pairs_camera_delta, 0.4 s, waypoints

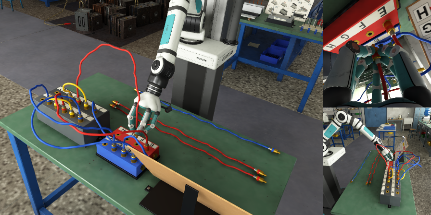R -93 86 1040, -39 92 4, -33 -10 -94, 16, tips 0 -21 144, 15 -5 147, 9 10 144, -9 10 145, -14 -5 147. Base. Camera 798, 6 -82 -57

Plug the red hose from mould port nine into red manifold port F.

position x=+0 y=+0 z=-1 rotation rx=+0.1 ry=+0.2 rz=+0.0 grip=-15 thumb thumb_x=+0 thumb_y=+5 thumb_z=-2 index index_x=-16 index_y=+5 index_z=-9 middle middle_x=-7 middle_y=-9 middle_z=-6 ring ring_x=+8 ring_y=-9 ring_z=-6 little little_x=+16 little_y=+6 little_z=-10 | base forward=+0 left=+0 turn_left=+0.0
